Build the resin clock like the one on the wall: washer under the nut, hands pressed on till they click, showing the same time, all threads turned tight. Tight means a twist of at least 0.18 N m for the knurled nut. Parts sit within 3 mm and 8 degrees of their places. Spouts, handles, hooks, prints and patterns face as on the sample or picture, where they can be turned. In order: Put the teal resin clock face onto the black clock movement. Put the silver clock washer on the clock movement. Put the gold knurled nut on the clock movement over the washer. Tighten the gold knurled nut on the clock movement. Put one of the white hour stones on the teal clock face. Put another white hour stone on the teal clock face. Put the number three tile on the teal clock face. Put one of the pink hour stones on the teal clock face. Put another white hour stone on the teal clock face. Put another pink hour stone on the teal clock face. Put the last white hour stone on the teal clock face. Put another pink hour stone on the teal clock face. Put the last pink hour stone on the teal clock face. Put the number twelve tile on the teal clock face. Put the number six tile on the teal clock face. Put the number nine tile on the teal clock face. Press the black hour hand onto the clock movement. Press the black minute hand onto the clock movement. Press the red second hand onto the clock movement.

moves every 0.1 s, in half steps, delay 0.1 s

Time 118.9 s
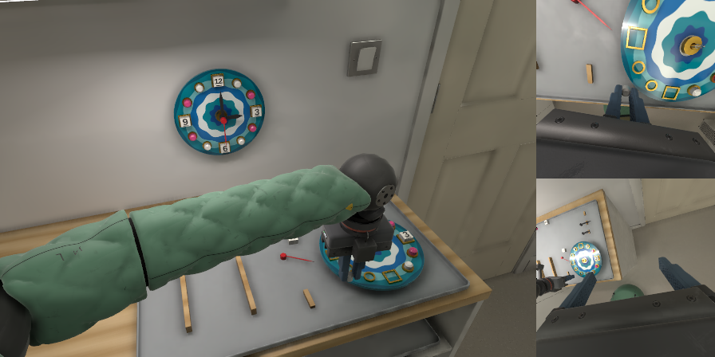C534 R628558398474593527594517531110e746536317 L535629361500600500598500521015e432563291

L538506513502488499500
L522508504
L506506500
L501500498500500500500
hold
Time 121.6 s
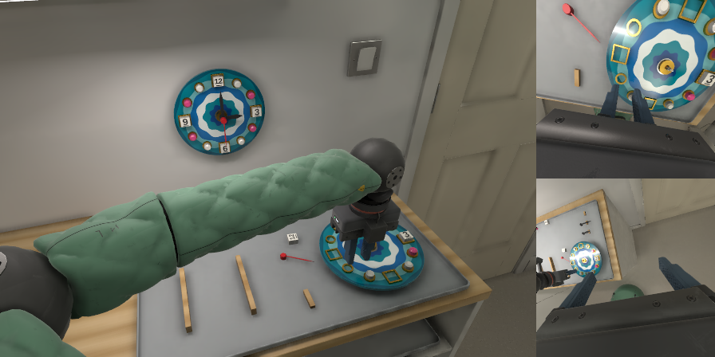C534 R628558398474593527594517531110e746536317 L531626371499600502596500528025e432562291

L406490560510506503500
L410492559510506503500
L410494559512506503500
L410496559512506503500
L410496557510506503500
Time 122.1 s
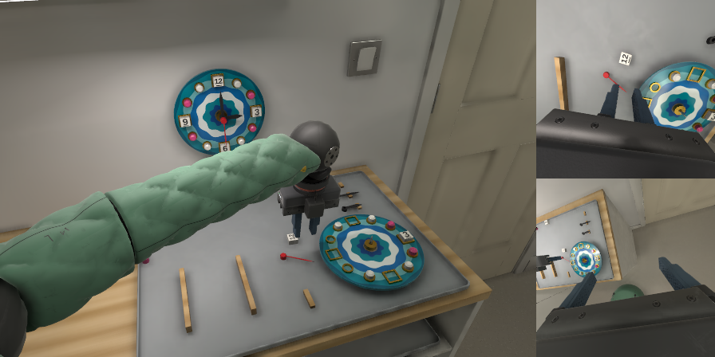C534 R628558398474593527594517531110e746536317 L509625387498600509597500523025e427561286

L409498557510506503500
L407500561512506501500
L410500559512504501500
L408502559510504503500
L410504557510506503500
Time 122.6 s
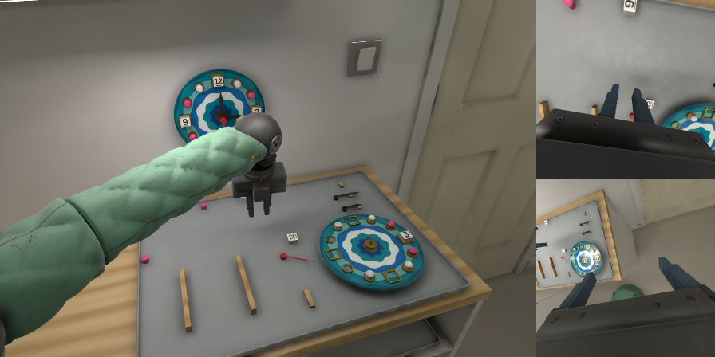C534 R628558398474593527594517531110e746536317 L484625404497598519598500518025e424564283

L410506559512506503500
L408508559512506501500e513516514
L410512557510504501500
L418516551508502502500
L436520542506502502500
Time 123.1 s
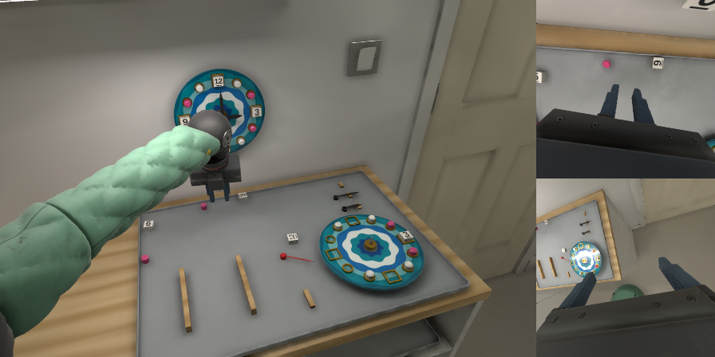C534 R628558398474593527594517531110e746536317 L458629422497596528599500513025e426568285

L459520526
L478518512
L491506504
L496500499
hold
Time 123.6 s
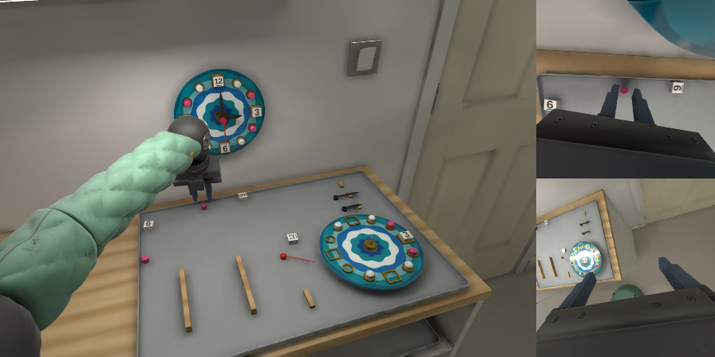C534 R628558398474593527594517531110e746537317 L450633428497596529599500512025e427571287

hold
L501508496
L501518498
L499522498
L499520498
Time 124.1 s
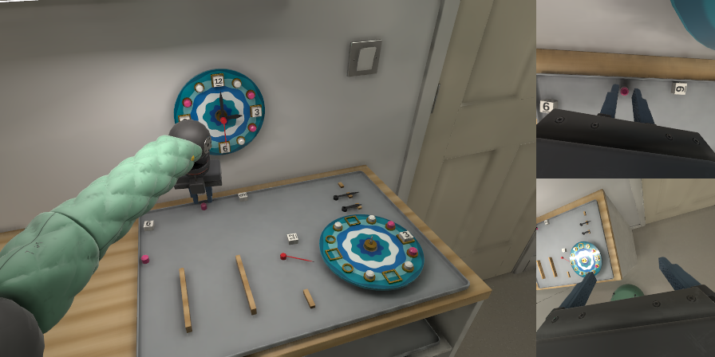C534 R628558398474593527594517531110e746537317 L450637428496596529599500512025e428572287

L501514496
L501508496
hold
hold
L499496498500500500476
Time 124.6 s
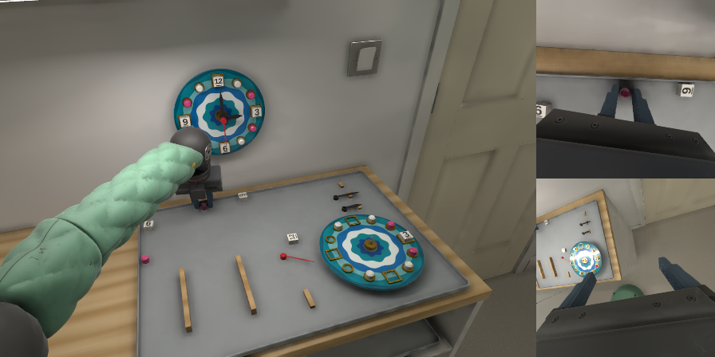C534 R628558398474593527594517531110e746537317 L450639428496596529599500512025e428574287

hold
hold
hold
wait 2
L501486496
L508474494
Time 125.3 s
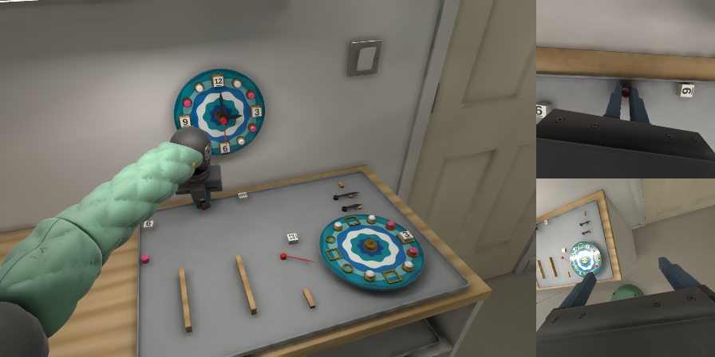C534 R628558398474593527594517531110e746537317 L450639428496596529599500512014e428573287

L527466485
L551466473
L573470463500496500500
L586476456500494500500
L594482454500494500500
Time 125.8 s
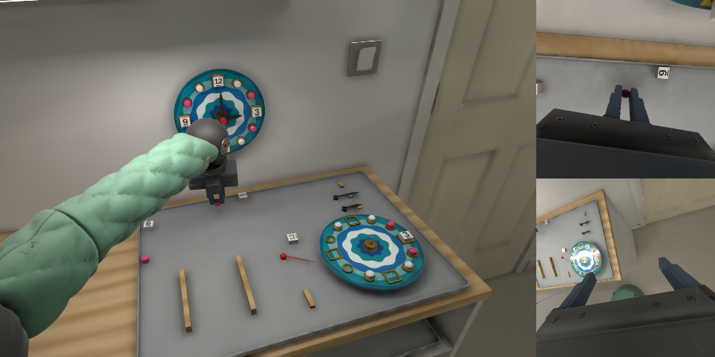C534 R628558398474593527594517531110e747537317 L465631421495595530599501514014e425568284

L594486454499494498500
L595488453499492498500
L595490453500492500500
L592492454500494500500
L595492453500494500500
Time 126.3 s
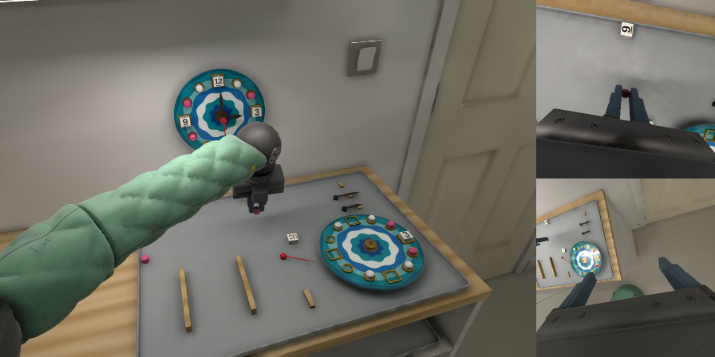C534 R628558398474593527594517531110e746536317 L488629410493595529598500520014e425566285

L595494453498492499500
L592496454498492499500
L590498455500494500500
L590500455501494498500
L583502457e531498530
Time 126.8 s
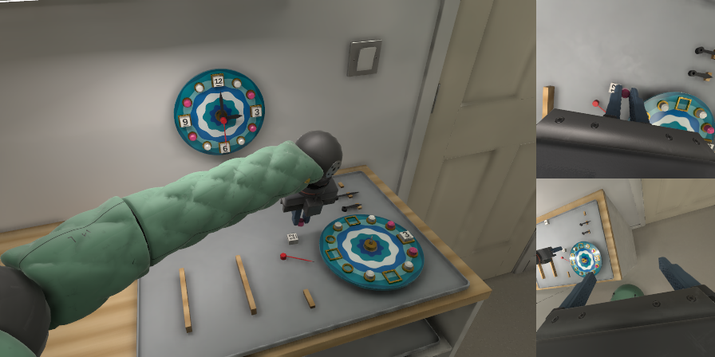C534 R628558398474593527594517531110e746536317 L513629398492595529596500527014e430564289

L568504466500498500500e528502527
L547506474e526506524
L525506484e516508515
L509506492e513512512
L501494498e510506509
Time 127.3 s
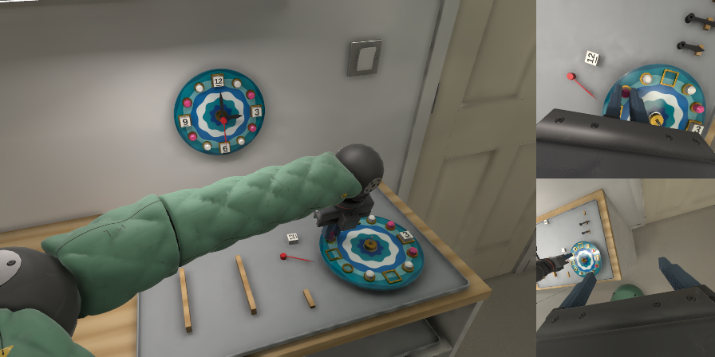C534 R628558398474593527594517531110e746536317 L527631391491596528596500529014e435564294

hold
hold
L501496498
L501500498
L499504498
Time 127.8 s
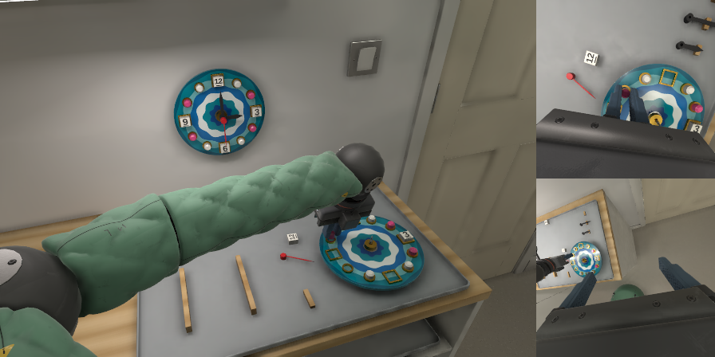C534 R628558398474593527594517531110e746536316 L527631391491596528596500528014e435564294

L499506498
L499508498
L499508498
hold
hold
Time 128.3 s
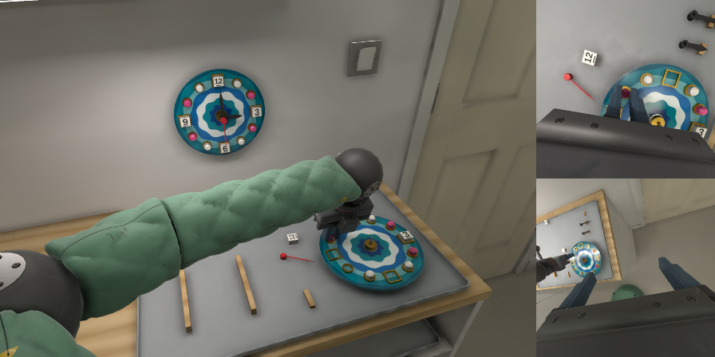C534 R628558398474593527594517531110e746536316 L527634391491596528596500528014e435565294

L501498496
hold
hold
L499498498500500500511
hold
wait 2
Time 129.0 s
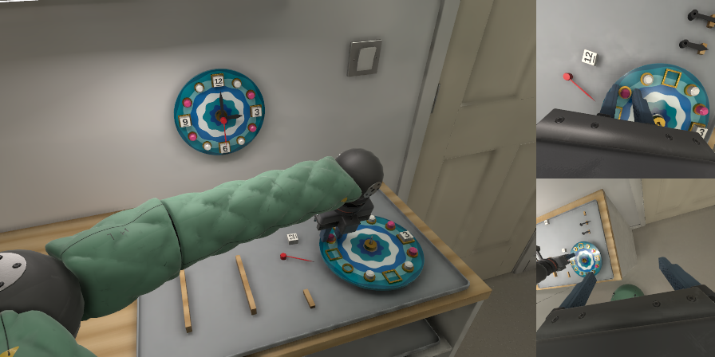C534 R628558398474593527594517531110e746536316 L527634391491596528596500528025e435565294

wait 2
L501486496
L499472498
L487458496500498500500
L470450495500496500500
L438462492499486498500
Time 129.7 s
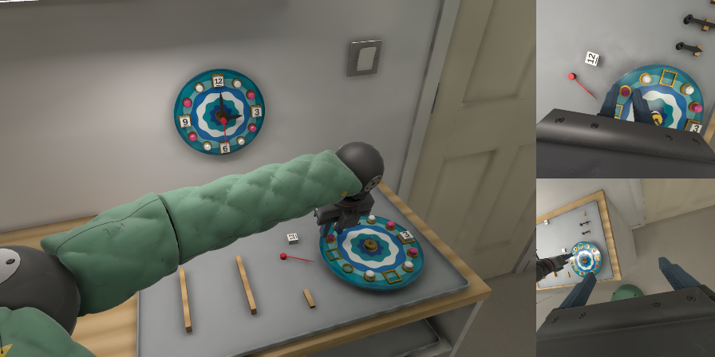C534 R628558398474593527594517531110e746536317 L525628391491596528596500529025e434561293

L410482488495474496500
L394494486493462496500
L390496485493452496500
L396498484493448496500
L396498484491446495500
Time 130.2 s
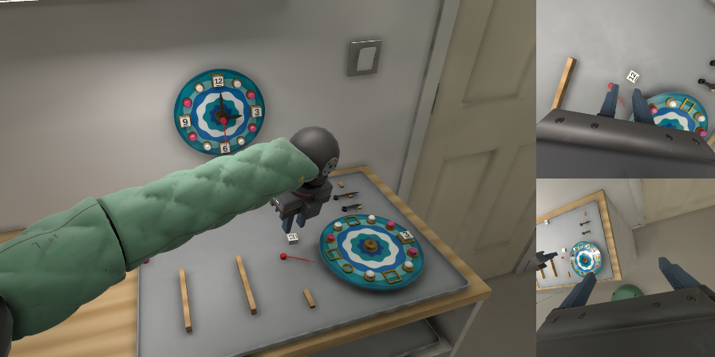C534 R628558398474593527594517531110e746536316 L500624389487597519581499558025e423561281

L398498485492446493500
L396500486494446492500
L394502486496446493500
L396502486496448491500e479506471
L399502488496448491500e481508474
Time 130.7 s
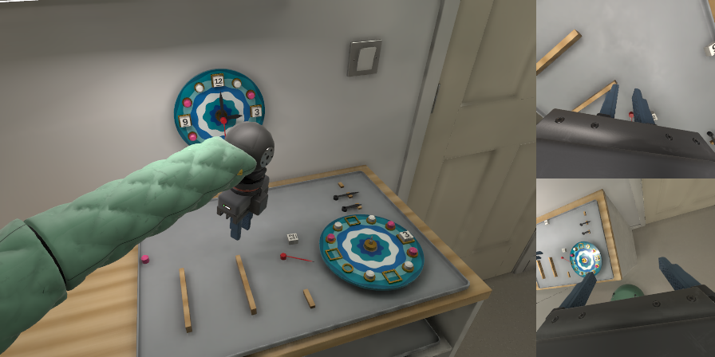C534 R628558398474593527594517531110e746536316 L475625386487599507547500588025e416563273

L398502487496446491500
L399506488498446491500
L398512487501446490500
L397510489501448490500
L403512489500454492500
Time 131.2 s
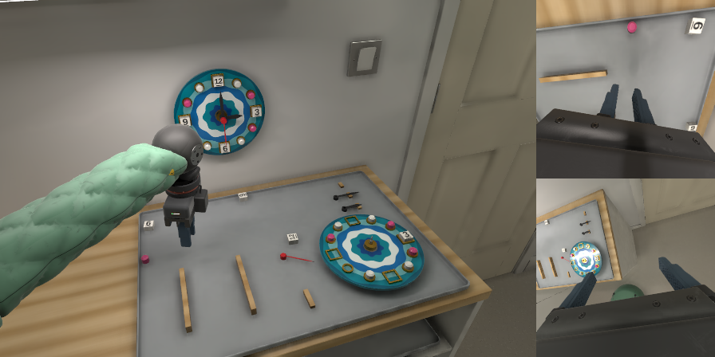C534 R628558398474593527594517531110e746537317 L444627383496600500494500600025e408567261

L414516490502466494500
L429520492503480497500
L452520494500490500500
L476516495
L492508498
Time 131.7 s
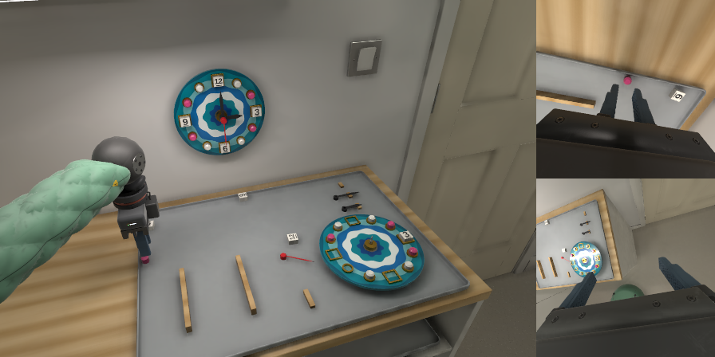C534 R628558398474593527594517531110e747537317 L426632382500600500471500596025e406570256

L497502497502500501500
hold
hold
L499508498
L499520498
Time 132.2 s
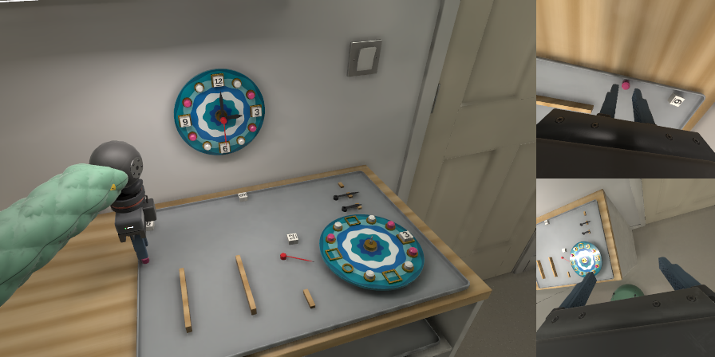C534 R628558398474593527594517531110e747537317 L425634382500600500471500596025e405571256

L501524496
L501520496
L499512498
L499506498
L501502498
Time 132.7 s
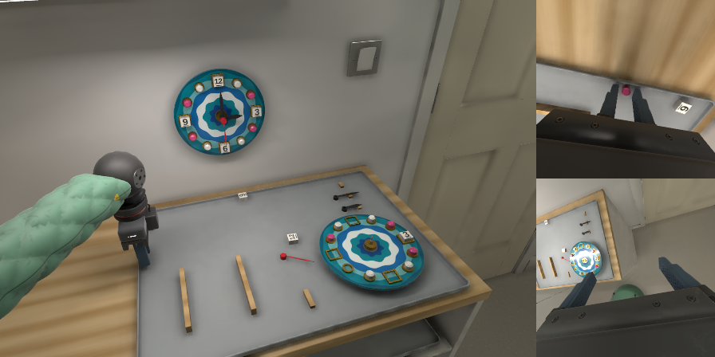C534 R628558398474593527594517531110e747537317 L425640382500600500471500596025e406574256

L501500498500500500475
hold
hold
hold
hold
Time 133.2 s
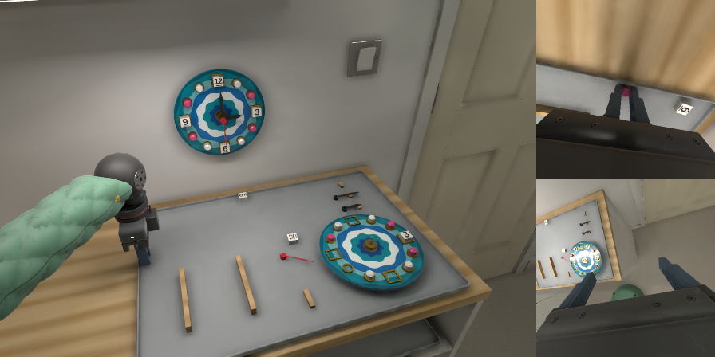C534 R628558398474593527594517531110e747537317 L425640382499600500471500596015e406574256

hold
L501486496
L507476496
L531468494501502498500
L559468492500506500500
L582472488500514500500
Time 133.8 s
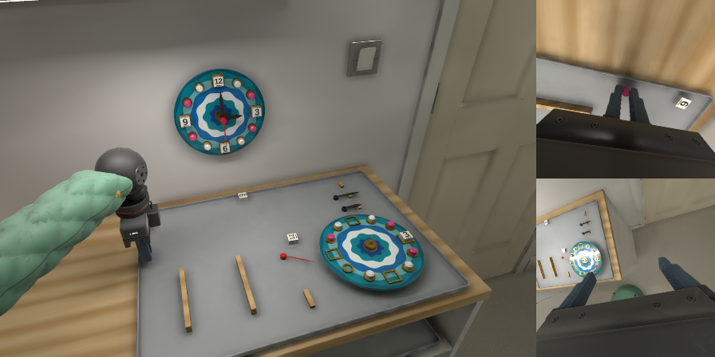C534 R628558398474593527594517531110e747537317 L429635381500600500472500596015e406572257

L598478487500520500500
L602484486500522500500
L601486488500524500500
L602488486499526498500e520494537
L604488486499526498500e521496535
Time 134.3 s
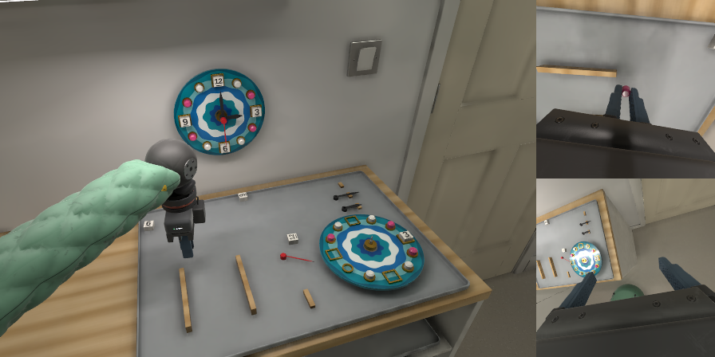C534 R628558398474593527594517531110e747537317 L453631379499600500489500599015e408570260

L606490487500526500500
L602492486500524500500
L600496485500524500500
L601494488501526498500
L603494488501526498500
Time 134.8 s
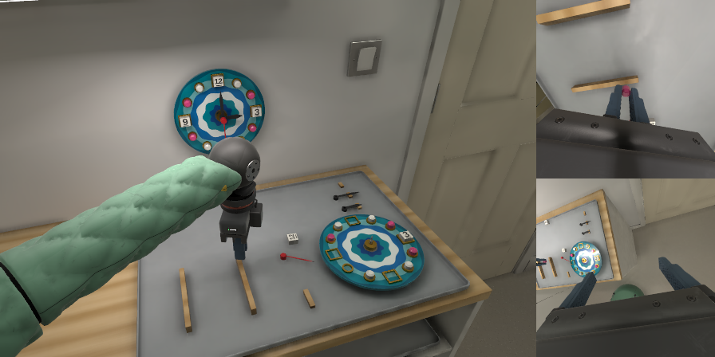C534 R628558398474593527594517531110e747536317 L481630375499600500513500599015e413569268

L601494488500524500500
L604496486500524500500e542498556
L604498486500524500500
L602498486500524500500
L599498487501522498500
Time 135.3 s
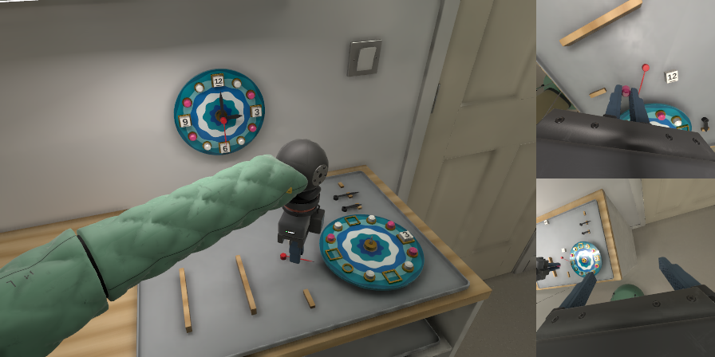C534 R628558398474593527594517531110e746536317 L512629372499600500538500593015e424569284

L589502486501516498500
L577504487500510500500
L552506492
L528506496
L512504495
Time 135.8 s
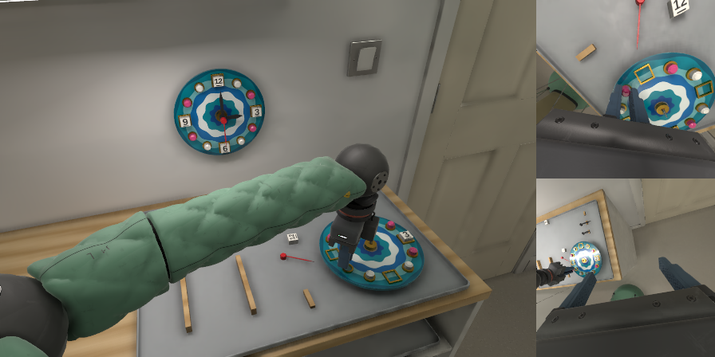C534 R628558398474593527594517531110e746536317 L532631370499600500547500588015e433570292

hold
hold
hold
hold
L499500498
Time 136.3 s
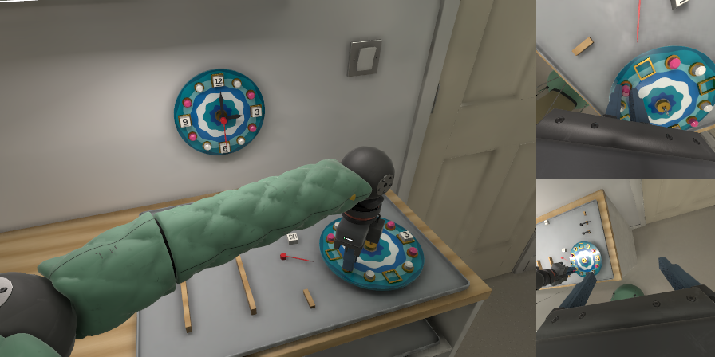C534 R628558398474593527594517531110e746536317 L533632369499600500547500588015e433570292

L498504499
L498508499
L499508498
L499508496
hold
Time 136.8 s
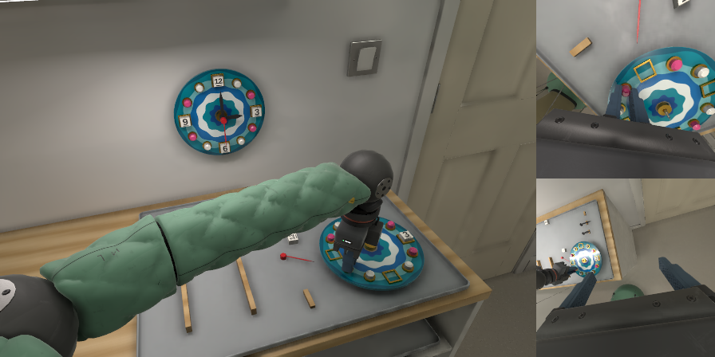C534 R628558398474593527594517531110e746536317 L533634369499600500547500588015e433572292

hold
L499498498500500500510
hold
hold
hold
L501496498
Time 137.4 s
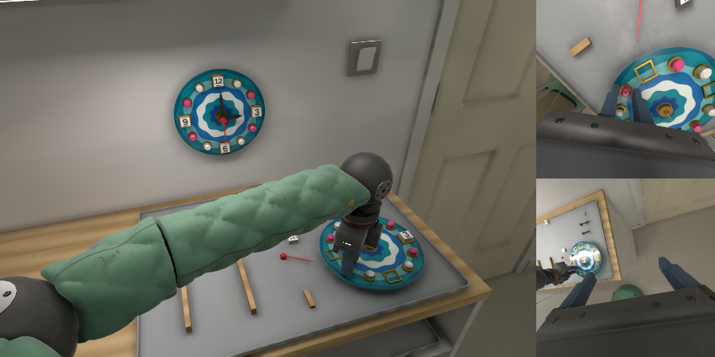C534 R628558398474593527594517531110e746536317 L533634369499600500547500588025e433572292

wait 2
L499496498
L499486498
L496476499
L483468514500494500500
L466468530500484500507
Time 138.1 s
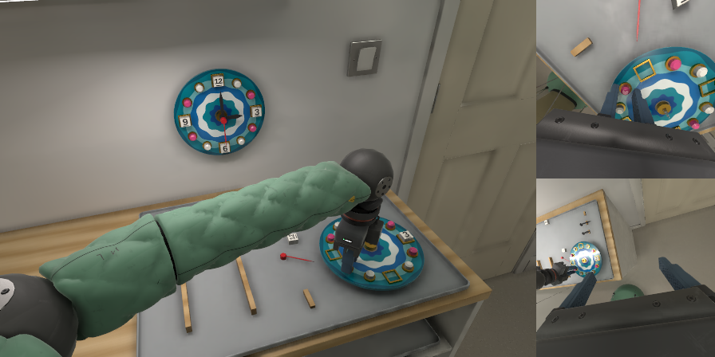C534 R628558398474593527594517531110e746536317 L533632370499600500547500588025e433571292

L444476550501464498500
L430490563501448498500
L424500569500440500500
L428506569500440500500
L439514561502448501500
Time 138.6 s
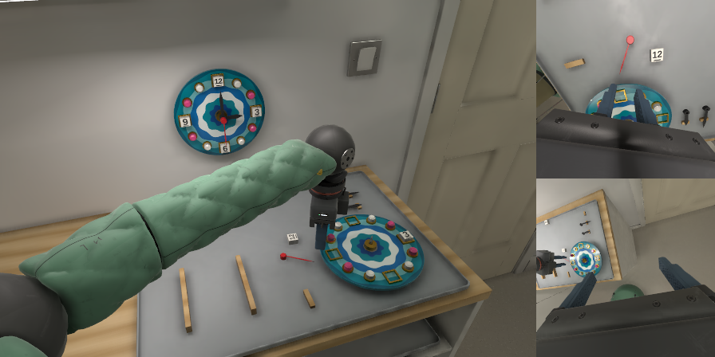C534 R628558398474593527594517531110e746536317 L516628386500600499508501600032e432570291

L446520551502458501500e513510512
L464520531502476501500
L482516513502490501500
hold
L499502498
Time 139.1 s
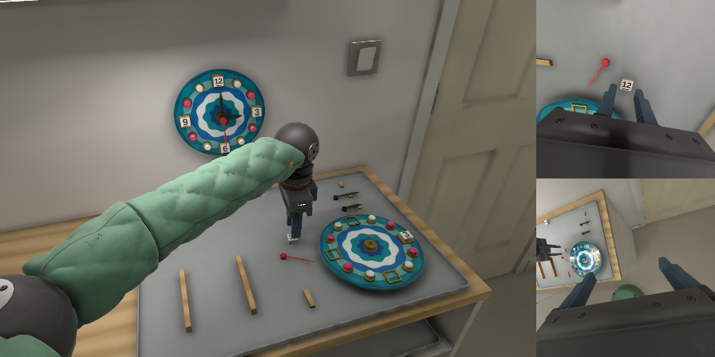C534 R628558398474593527594517531110e746536316 L506633396500600500481500598032e433571292

hold
hold
L501506498
L501518498500498500500
L499522498
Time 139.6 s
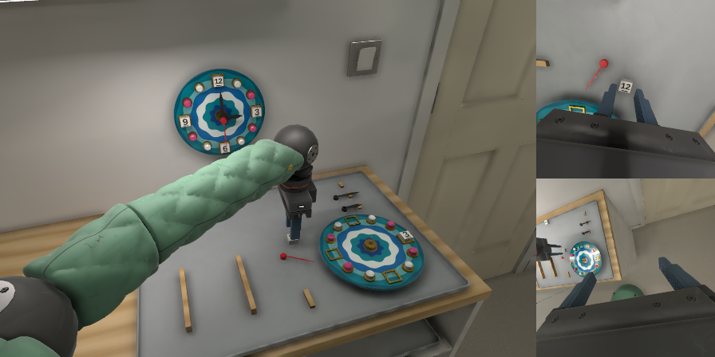C534 R628558398474593527594517531110e746536317 L506635396500600500481500598032e433572292

L499520498
L499514496
L501506496
hold
L501498498500500500469
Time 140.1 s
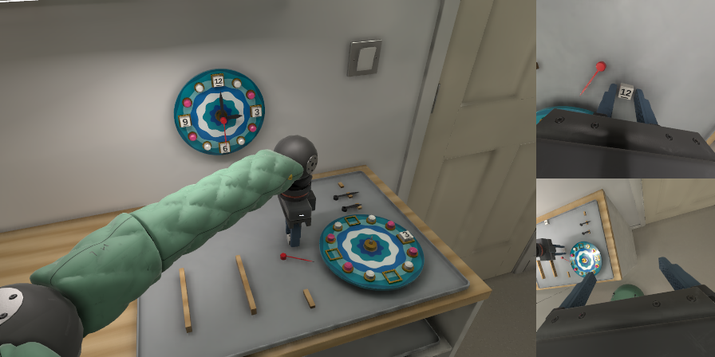C534 R628558398474593527594517531110e746536316 L506640396500600500481500598032e433575292

hold
hold
L499496498
hold
hold
hold
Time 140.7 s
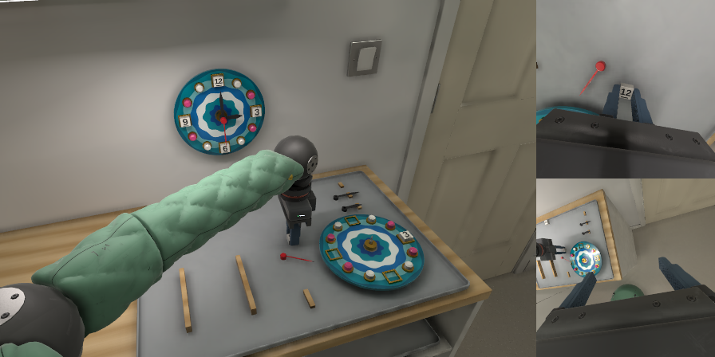C534 R628558398474593527594517531110e746536316 L506640396500600500481500598021e433575293

hold
L499490498
L501480498500502500500
L509466498500510500500
L518458501500522500500
L530460505500542500500
L541464510500560500500
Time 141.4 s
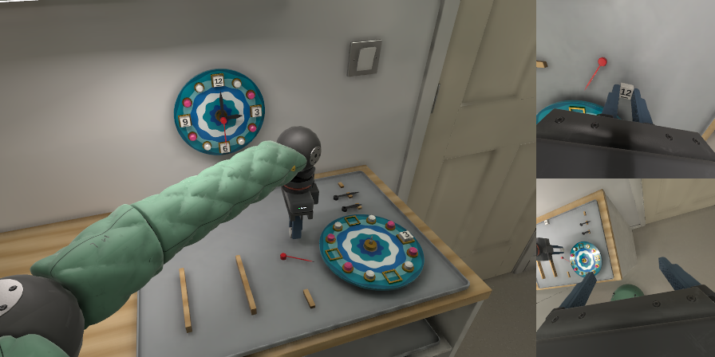C534 R628558398474593527594517531110e746536316 L508634397500600500489500599021e434572293

L549470512500568500500
L549478510500568500500
L553484511500568500500
L551488511500566500500
L555490512501568498500
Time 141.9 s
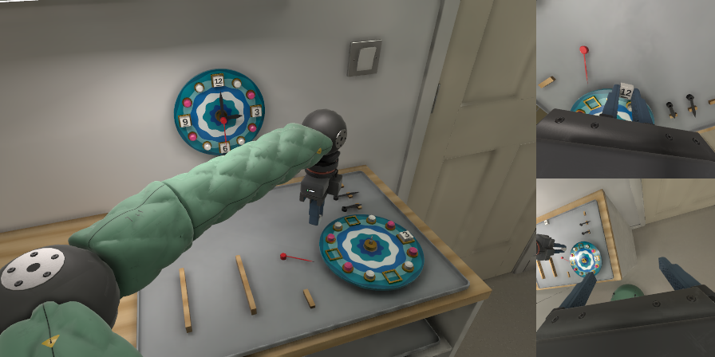C534 R628558398474593527594517531110e746536316 L521628400500600499547501588021e442569300

L555494512501568498500
L555498512500568500500
L555504512502566501500
L549510510502554501500
L541514508500538500500
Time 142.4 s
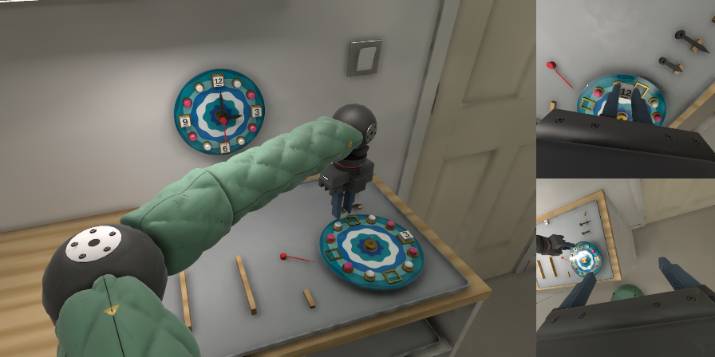C534 R628558398474593527594517531110e746536316 L536628404500600500590500544021e453569308

L526514505500520500500
L512512501
L501504498
hold
hold
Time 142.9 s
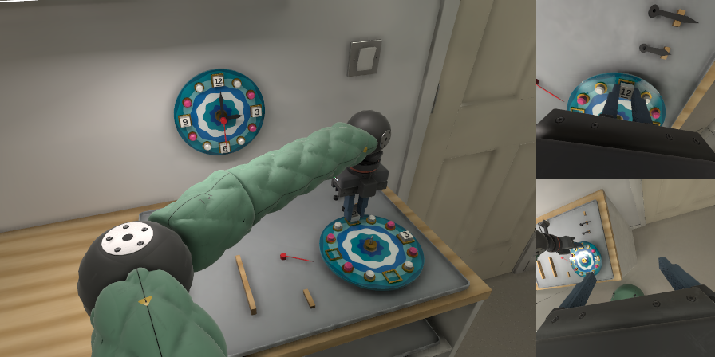C534 R628558398474593527594517531110e746536316 L542632405500600500596500527021e458571311

hold
L501500498
L499504498
L499506496
L499506496
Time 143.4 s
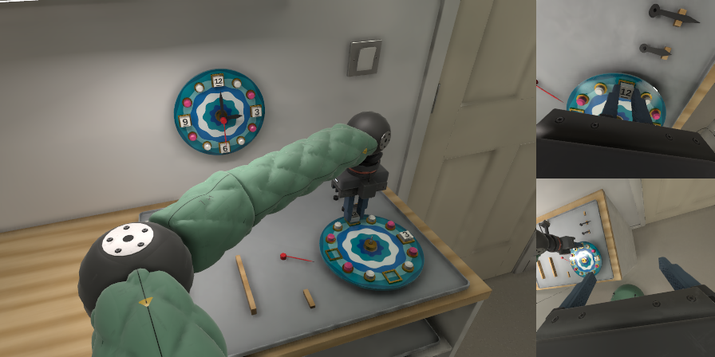C534 R628558398474593527594517531110e746536316 L542633405499600500596501527021e458571311

L499508498
L499506498
hold
hold
L499498498500500500510
hold
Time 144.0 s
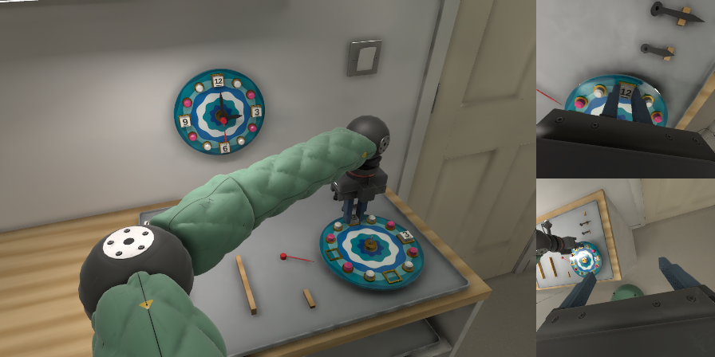C534 R628558398474593527594517531110e746536316 L542634405499600500596501527021e458572311

hold
hold
hold
L501496496
hold
hold
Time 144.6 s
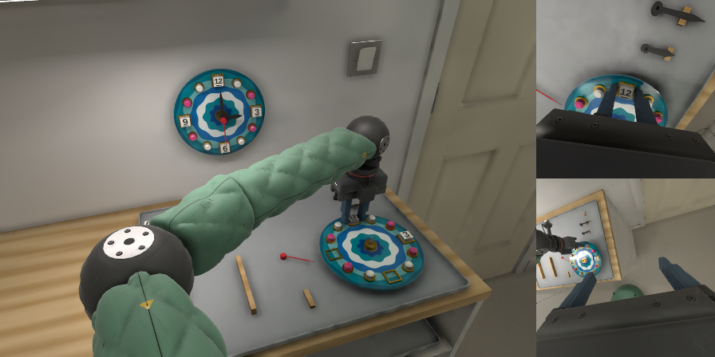C534 R628558398474593527594517531110e746536316 L542634405499600500596501527031e458572311

L499484498
L495470496
L478458498
L455456497500498500500
L423466499501488498500
